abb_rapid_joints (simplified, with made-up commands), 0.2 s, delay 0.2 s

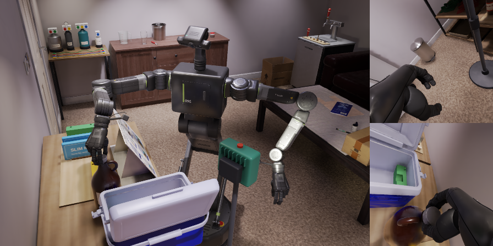R joints 93 46 -83 83 70 -67 35, 616 -255 1041, -1 0 -100, 100 10 -1, 30, tips 16 25 124, 24 69 126, 6 70 126, -10 43 56, -22 42 51. L joints 72 90 -135 112 -18 -35 123, 253 479 714, 0 0 -100, -94 -35 0, 40, tips 15 -19 125, 24 -74 125, 7 -75 125, -10 -40 66, -22 -39 59. Torso joints 308. Base. Camera 1522 404 1817, -83 -27 -49, -31 95 0
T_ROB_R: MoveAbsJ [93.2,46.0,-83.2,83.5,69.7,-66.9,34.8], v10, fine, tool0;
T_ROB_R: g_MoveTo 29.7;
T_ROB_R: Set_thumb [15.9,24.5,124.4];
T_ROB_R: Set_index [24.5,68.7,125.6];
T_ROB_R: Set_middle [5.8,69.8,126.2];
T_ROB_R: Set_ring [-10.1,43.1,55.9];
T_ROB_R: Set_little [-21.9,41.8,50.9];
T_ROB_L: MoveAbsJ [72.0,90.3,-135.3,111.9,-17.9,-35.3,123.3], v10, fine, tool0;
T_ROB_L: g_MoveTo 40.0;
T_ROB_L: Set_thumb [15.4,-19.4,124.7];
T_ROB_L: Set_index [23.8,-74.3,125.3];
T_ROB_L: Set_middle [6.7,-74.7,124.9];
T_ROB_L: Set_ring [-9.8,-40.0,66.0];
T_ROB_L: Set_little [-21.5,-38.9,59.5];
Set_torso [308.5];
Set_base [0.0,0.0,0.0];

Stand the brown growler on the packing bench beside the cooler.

T_ROB_R: MoveAbsJ [93.3,46.0,-83.0,96.5,65.6,-71.8,47.3], v300, fine, tool0;
T_ROB_R: g_MoveTo 14.8;
T_ROB_R: Set_thumb [18.0,53.7,113.4];
T_ROB_R: Set_index [22.2,52.9,120.8];
T_ROB_R: Set_middle [5.6,54.7,120.1];
T_ROB_R: Set_ring [-10.3,42.5,56.1];
T_ROB_R: Set_little [-21.5,41.8,50.9];
T_ROB_L: MoveAbsJ [71.4,89.2,-135.8,111.1,-19.0,-35.5,125.2], v30, fine, tool0;
T_ROB_L: Set_index [24.0,-74.9,125.4];
T_ROB_L: Set_middle [5.9,-74.8,124.7];
T_ROB_L: Set_ring [-9.9,-40.0,65.9];
T_ROB_L: Set_little [-21.3,-38.8,59.5];
Set_torso [312.9];
